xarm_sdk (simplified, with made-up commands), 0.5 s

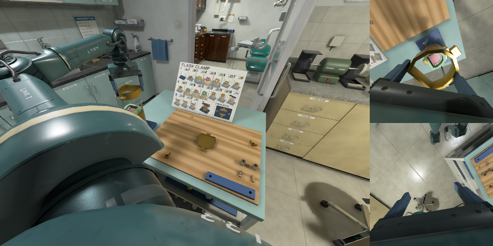R 384 -243 326, 0 0 -100, 0 100 0, 110. L 244 660 236, -1 0 -100, -98 22 1, 101. Base. Head 50 40. Camera 84 66 516, 48 59 -65, 77 -64 0
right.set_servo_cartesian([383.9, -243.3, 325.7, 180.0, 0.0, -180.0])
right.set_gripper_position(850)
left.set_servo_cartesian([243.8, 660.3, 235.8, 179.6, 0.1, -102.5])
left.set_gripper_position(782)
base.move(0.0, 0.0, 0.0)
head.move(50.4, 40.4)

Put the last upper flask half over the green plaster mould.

right.set_servo_cartesian([383.7, -243.8, 325.6, 180.0, 0.0, -180.0])
left.set_servo_cartesian([234.7, 678.3, 175.2, 179.3, 0.1, -115.9])
left.set_gripper_position(701)
base.move(0.1, -0.1, 0.0)
